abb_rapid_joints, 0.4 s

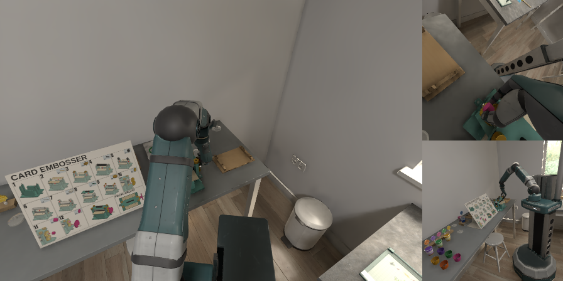R joints 91 42 84 62 142, 60 -567 972, 36 -36 -86, -48 72 -51, 8, tips 16 30 125, 15 61 126, 6 45 63. Torso joints 681. Base. Head -84 40. Camera -52 88 1643, 7 -77 -64, -100 -10 0
MoveAbsJ [90.9,42.4,83.9,61.9,142.2], vmax, fine, tool0;
g_MoveTo 7.8;
Set_thumb [15.6,30.3,124.6];
Set_index [15.4,60.8,125.5];
Set_middle [6.3,45.3,62.7];
Set_torso [680.7];
Set_base [0.0,0.0,0.0];
Set_head [-84.5,39.7];

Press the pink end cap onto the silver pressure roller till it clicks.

MoveAbsJ [90.1,41.7,85.3,61.2,142.9], vmax, fine, tool0;
g_MoveTo 0.0;
Set_thumb [16.6,52.3,116.6];
Set_index [18.4,40.8,117.5];
Set_middle [6.3,45.3,63.7];
